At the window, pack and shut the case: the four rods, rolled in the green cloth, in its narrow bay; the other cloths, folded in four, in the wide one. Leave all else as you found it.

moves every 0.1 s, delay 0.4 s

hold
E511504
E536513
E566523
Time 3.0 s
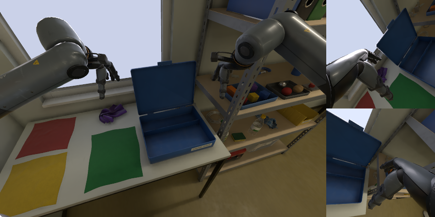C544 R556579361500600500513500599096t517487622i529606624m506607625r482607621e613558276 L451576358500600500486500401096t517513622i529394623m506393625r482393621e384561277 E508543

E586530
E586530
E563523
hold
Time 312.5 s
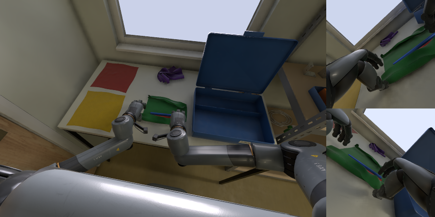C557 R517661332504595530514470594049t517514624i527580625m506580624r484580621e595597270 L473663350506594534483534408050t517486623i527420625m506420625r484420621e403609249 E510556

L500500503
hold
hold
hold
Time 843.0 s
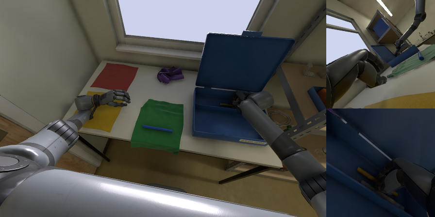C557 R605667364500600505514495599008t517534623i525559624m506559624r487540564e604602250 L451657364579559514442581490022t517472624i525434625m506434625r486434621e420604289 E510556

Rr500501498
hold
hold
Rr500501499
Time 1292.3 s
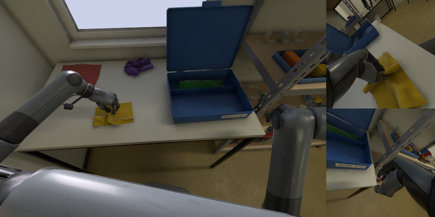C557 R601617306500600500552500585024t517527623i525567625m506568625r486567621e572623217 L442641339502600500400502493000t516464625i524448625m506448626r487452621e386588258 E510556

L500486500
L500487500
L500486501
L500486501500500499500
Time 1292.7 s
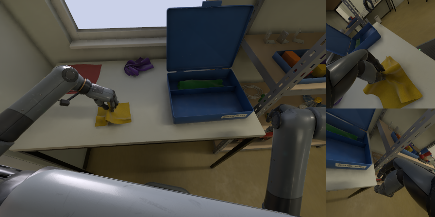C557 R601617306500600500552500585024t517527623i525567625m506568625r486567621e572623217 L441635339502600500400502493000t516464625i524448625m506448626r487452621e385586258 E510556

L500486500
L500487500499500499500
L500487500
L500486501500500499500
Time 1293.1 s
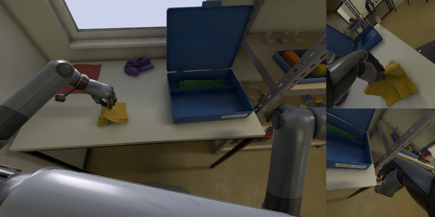C557 R601617306500600500552500585024t517527623i525567625m506568625r486567621e572623217 L441629339502600500400502493000t516464625i524448625m506448626r487452621e384585258 E510556

L501486500500500498500
L501486500
L500487500500500499500
L500488501500500499500
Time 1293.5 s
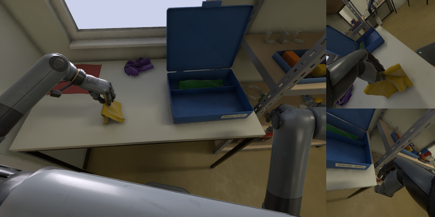C557 R601617306500600500552500585024t517527623i525567625m506568625r486567621e572623217 L442623339503600499400503493000t516464625i524448625m506448626r487452621e383583259 E510556

L500490500500500498500
L500492500
L500495500
L501497500
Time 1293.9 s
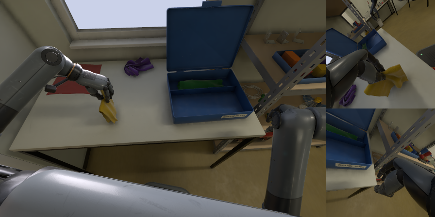C557 R601617306500600500552500585024t517527623i525567625m506568625r486567621e572623217 L442617339505600500400505493000t516464625i524448625m506448626r487452621e383582259 E510556

hold
hold
hold
hold
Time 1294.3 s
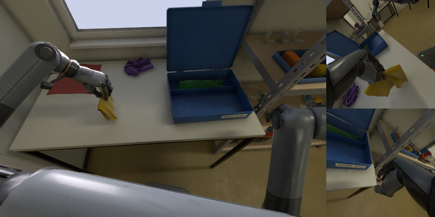C557 R601617306500600500552500585024t517527623i525567625m506568625r486567621e572623217 L442614339507600500400507493000t516464625i524448625m506448626r487452621e383582260 E510556

hold
hold
hold
hold
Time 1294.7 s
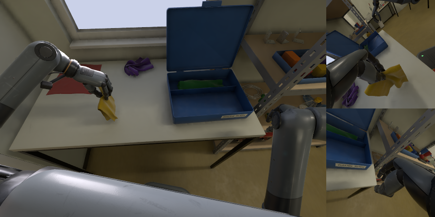C557 R601617306500600500552500585024t517527623i525567625m506568625r486567621e572623216 L442614339507600500400507493000t516464625i524448625m506448626r487452621e383582260 E510556

hold
hold
hold
hold
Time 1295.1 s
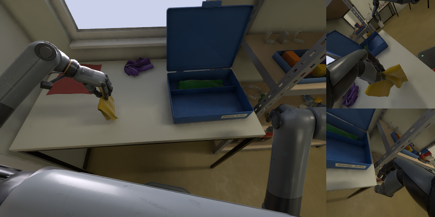C557 R601617306500600500552500585024t517527623i525567625m506568625r486567621e572623216 L442614339507600500400507493000t516464625i524448625m506448626r487452621e383582260 E510556

hold
hold
hold
hold
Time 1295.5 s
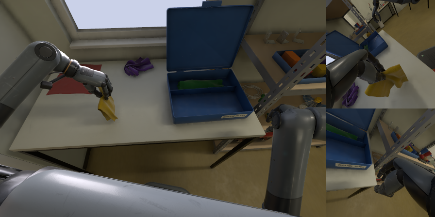C557 R601617306500600500552500585024t517527623i525567625m506568625r486567621e572623216 L442614339507600500400507493000t516464625i524448625m506448626r487452621e383582260 E510556

hold
hold
hold
hold
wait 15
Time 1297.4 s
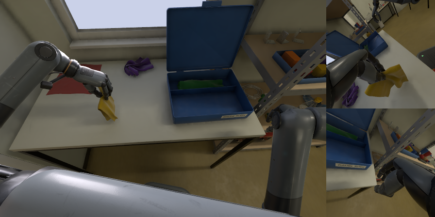C557 R601617306500600500552500585024t517527623i525567625m506568625r486567621e572623216 L442614339507600500400507493000t516464625i524448625m506448626r487452621e383582260 E510556

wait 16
L502497501
L505493502501500499500
L509489502501500498500
L513485502500500498500
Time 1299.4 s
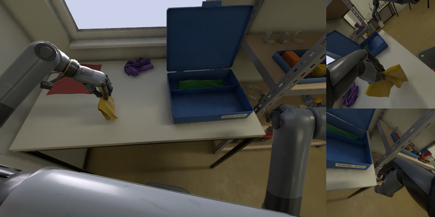C557 R601617306500600500552500585024t517527623i525567625m506568625r486567621e572623216 L442614339507600500400507493000t516464625i524448625m506448626r487452621e383582260 E510556

L516483503500500498500
L518481504501500497500
L519482503501500497500
L521484503500500497500
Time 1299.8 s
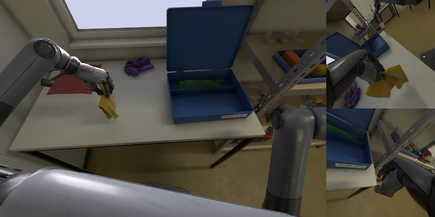C557 R601617306500600500552500585024t517527623i525567625m506568625r486567621e572623216 L445610340509600500401509493000t516464625i524448625m506448626r487452621e383582261 E510556

L524488504500500497500
L526492504501500497500
L526495503
L526496503500500498500
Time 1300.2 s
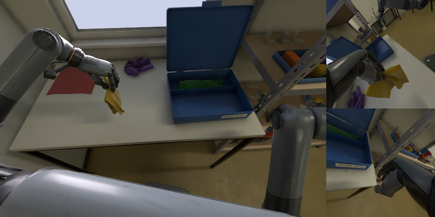C557 R601617306500600500552500585024t517527623i525567625m506568625r486567621e572623216 L453602341512599501401512494000t516464625i524448625m506448626r487452621e384581265 E510556

L526497504500500498500
L527497504501500497500
L527497503
L527498502500500498500
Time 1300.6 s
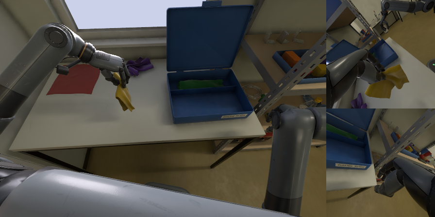C557 R601617306500600500552500585024t517527623i525567625m506568625r486567621e572623216 L464599343515599501401515494000t516464625i524448625m506448626r487452621e387582272 E510556

L527498503500500498500
L527498503
L527498503501500498500
L527499503
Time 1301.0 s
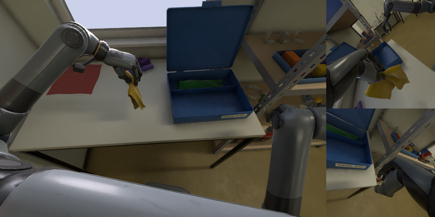C557 R601617306500600500552500585024t517527623i525567625m506568625r486567621e572623216 L476598344518598502402518494000t516464625i524448625m506448626r487452621e391583278 E510556

L527499502500500498500
L527499502
L527499503500500498500
L527499503
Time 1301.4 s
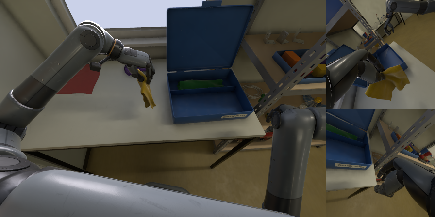C557 R601617306500600500552500585024t517527623i525567625m506568625r486567621e572623216 L488597345520598502402521494000t516464625i524448625m506448626r487452621e396585285 E510556

L527499502501500498500
L527499502
L527500502
L527500502501499499500
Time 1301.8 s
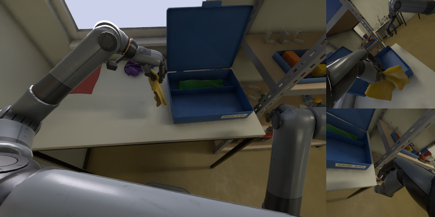C557 R601617306500600500552500585024t517527623i525567625m506568625r486567621e572623216 L500597346523597501403523494000t516464625i524448625m506448626r487452621e402586291 E510556

L527500503500499498500
L527500502500500498500
L527501502
L527502502501500499500
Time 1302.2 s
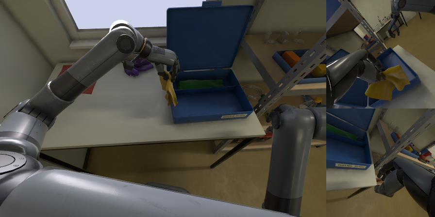C557 R601617306500600500552500585024t517527623i525567625m506568625r486567621e572623217 L511597347524597502403524494000t516464625i524448625m506448626r487452621e409588297 E510556

L527502502
L527502502500500498500
L527502503
L527503502
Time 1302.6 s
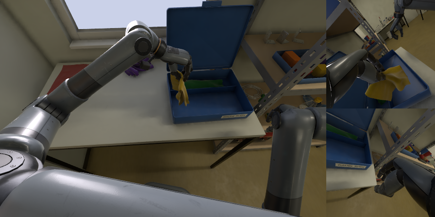C557 R601617306500600500552500585024t517527623i525567625m506568625r486567621e572623216 L523597348526597502404526494000t516464625i524448625m506448626r487452621e417589302 E510556

L526503502501500499500
L526504502
L527504502501500499500
L527503502
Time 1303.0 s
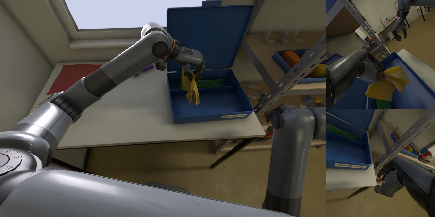C557 R601617306500600500552500585024t517527623i525567625m506568625r486567621e572623216 L535598350527596501404527494000t516464625i524448625m506448626r487452621e426589306 E510556

L527504502500500498500
L526504502
L526505502
L526504502501499499500
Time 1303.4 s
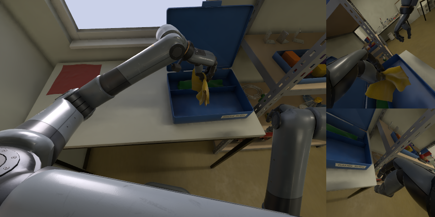C557 R601617306500600500552500585024t517527623i525567625m506568625r486567621e572623216 L547600350528596502404528494000t516464625i524448625m506448626r487452621e435589309 E510556

L526505501
L526505501501500498500
L526506502
L526507502500500498500
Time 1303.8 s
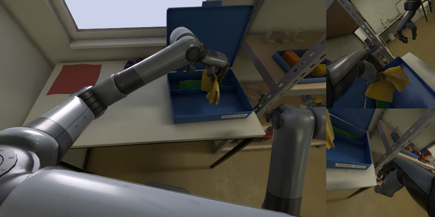C557 R601617306500600500552500585024t517527623i525567625m506568625r486567621e572623216 L559602351530595502405530494000t516464625i524448625m506448626r487452621e445588310 E510556

L526507502
L526508502
L525509501501500499500e518490502
L525510501501500498500e516487504
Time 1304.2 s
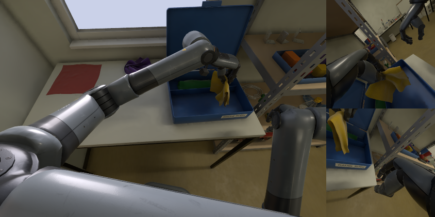C557 R601617306500600500552500585024t517527623i525567625m506568625r486567621e572623216 L570605352532595502405532494000t516464625i524448625m506448626r487452621e454587311 E510556

L524511502e519490500
L522513502e522494496
L519514501
L516513501
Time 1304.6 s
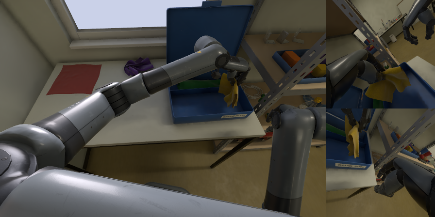C557 R601617306500600500552500585024t517527623i525567625m506568625r486567621e572623216 L580608353533594502406533494000t516464625i524448625m506448626r487452621e464584311 E510556

L511511500
L506508500
L502504500
L501501500
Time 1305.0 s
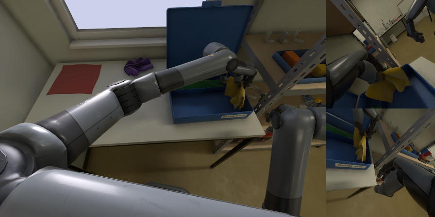C557 R601617306500600500552500585024t517527623i525567625m506568625r486567621e572623216 L590613353534594502406534494000t516464625i524448625m506448626r487452621e473581310 E510556

hold
hold
hold
hold
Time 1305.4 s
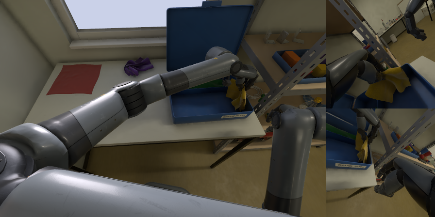C557 R601617306500600500552500585024t517527623i525567625m506568625r486567621e572623216 L593617353534594502406534494000t516464625i524448625m506448626r487452621e477581308 E510556

hold
hold
hold
hold
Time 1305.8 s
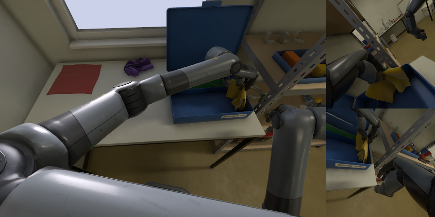C557 R601617306500600500552500585024t517527623i525567625m506568625r486567621e572623216 L593617354534594502406534494000t516464625i524448625m506448626r487452621e477580308 E510556

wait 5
L499501500500500499500
L497503500
L495505499500499499500
L493506499500499498500
L491508499500500498500
L489507499500500498500
L488507498500500498500
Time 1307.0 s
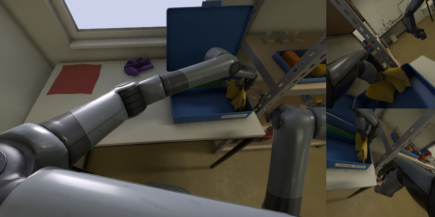C557 R601617306500600500552500585024t517527623i525567625m506568625r486567621e572623217 L593618354535594502406535494000t516464625i524448625m506448626r487452621e476581308 E510556

L487507498500500498500
L488507499500500498500
L488507499500500498500
L489508499500501498500
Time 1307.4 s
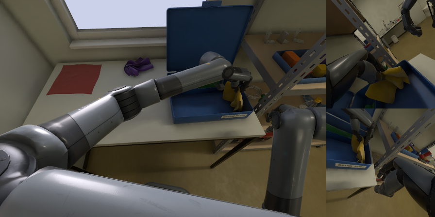C557 R601617306500600500552500585024t517527623i525567625m506568625r486567621e572623216 L589621353537593503407537493000t516464625i524448625m506448626r487452621e472585308 E510556

L489509499500501498500
L489509500500500498500
L489509499
L489509499500500498500
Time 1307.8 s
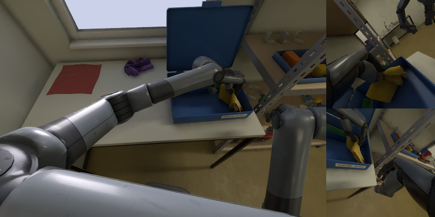C557 R601617306500600500552500585024t517527623i525567625m506568625r486567621e572623217 L584624353540592503409540493000t516464625i524448625m506448626r487452621e465590307 E510556

L490509499500500498500
L490510499500500498500
L490509499500500498500
L489509499500500498500
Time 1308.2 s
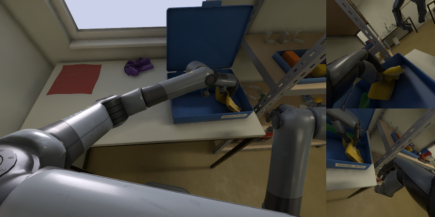C557 R601617306500600500552500585024t517527623i525567625m506568625r486567621e572623216 L579628353542591503410543494000t516464625i524448625m506448626r487452621e461593306 E510556

L489509499500500498500
L489510499500500498500
L490509499500500497500
L490509499500500497500
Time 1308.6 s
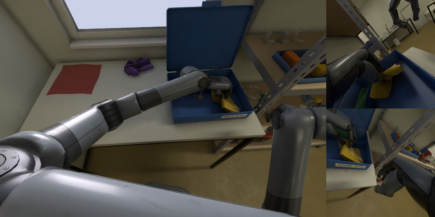C557 R601617306500600500552500585024t517527623i525567625m506568625r486567621e572623216 L575632352545589503411545494000t516464625i524448625m506448626r487452621e456596304 E510556

L489508499500500498500
L488509499500500498500
L489508499500500498500
L489508499500501498500
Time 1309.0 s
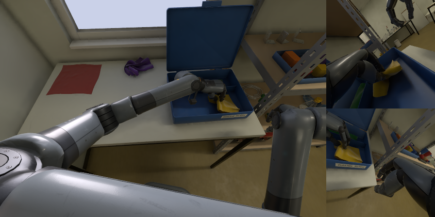C557 R601617306500600500552500585024t517527623i525567625m506568625r486567621e572623216 L570636352548587503413549494000t516464625i524448625m506448626r487452621e452599302 E510556

L489507499500501498500
L489507499500500498500
L491506499500500498500
L493505500
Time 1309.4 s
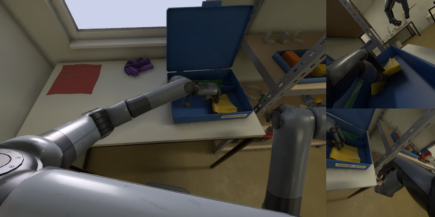C557 R601617306500600500552500585024t517527623i525567625m506568625r486567621e572623216 L566639352551586504414551494000t516464625i524448625m506448626r487452621e448602300 E510556

L495504500500500499500
hold
L499500500
hold
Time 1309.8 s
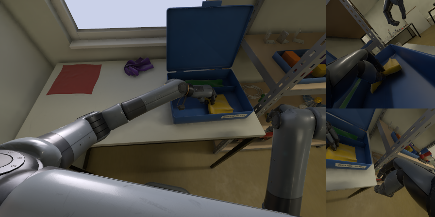C557 R601617306500600500552500585024t517527623i525567625m506568625r486567621e572623216 L562642351554584504416554494000t516464625i524448625m506448626r487452621e445604298 E510556

hold
hold
Lt504472489i499513494m500509495r500498500
Lt502487495i500502498m500500497r499492500
L499499500t501503498i501488500m500490498r498480502
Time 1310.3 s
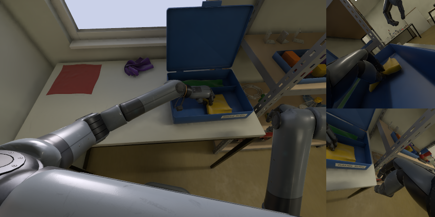C557 R601617306500600500552500585024t517527623i525567625m506568625r486567621e572623217 L560643351555584504417555494000t516464625i524448625m506448626r487452621e444604297 E510556

Lt501510499i501487500m500485500r499486500
L498499500t501513500i501486499m500486499r499492499
L498499500500500501500t500510501i501493500m500492500r500496498
L498499500t500504500m500498499
L499499499m500501500r500497500
Li500501500
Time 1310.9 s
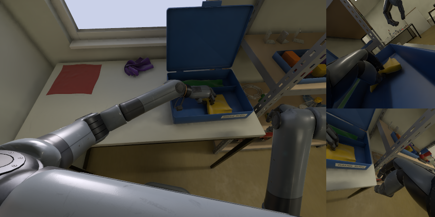C557 R601617306500600500552500585024t517527623i525567625m506568625r486567621e572623216 L560643351555584504417555494009t517465623i525439625m506440625r486437622e444604297 E510556

L500499500
hold
Lt500499500
hold
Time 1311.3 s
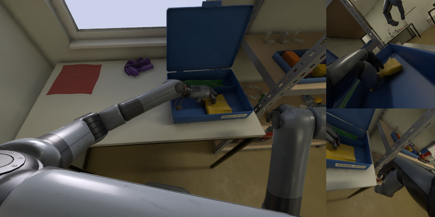C557 R601617306500600500552500585024t517527623i525567625m506568625r486567621e572623217 L559642351554584504416554494025t517474623i525432625m506432625r486433621e443604297 E510556

hold
L497500499
L495500499e494498501
L491499499
L488498500500500501500
L487496499500500503500
L488492499500501505500
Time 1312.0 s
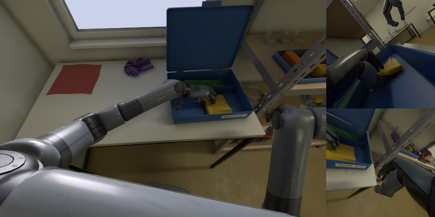C557 R601617306500600500552500585024t517527623i525567625m506568625r486567621e572623216 L558642351554584504416554494024t517473623i525433625m506433625r486433621e442604297 E510556

L491488499499501506500
L494486500499500507500
L497484500500500508500
L498483500500500508500
